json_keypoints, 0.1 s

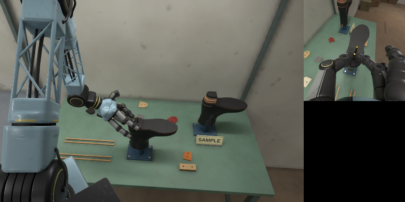R 375 -452 305, -39 -70 -60, -90 43 7, 1, tips 0 -14 175, 30 96 176, 0 11 177, -30 96 176. Base. Camera -291 -71 1151, 58 -44 -69, -58 -82 4
{"arm": {"points": [421.4, -367.6, 376.4, 384.7, -456.6, 303.9, 365.5, -447.3, 305.4], "thumb": [0.0, -13.9, 174.7], "index": [30.3, 96.3, 176.1], "middle": [0.0, 10.8, 177.3], "ring": [-30.3, 95.9, 176.1]}, "base": [0.0, 0.0, 0.000]}

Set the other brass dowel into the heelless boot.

{"arm": {"points": [421.5, -367.7, 377.2, 385.0, -456.8, 304.7, 365.4, -447.3, 306.2], "thumb": [0.0, -14.0, 174.6], "index": [30.3, 96.1, 176.2], "middle": [0.0, 11.2, 177.0], "ring": [-30.3, 96.1, 176.2]}, "base": [0.2, 0.0, 0.000]}
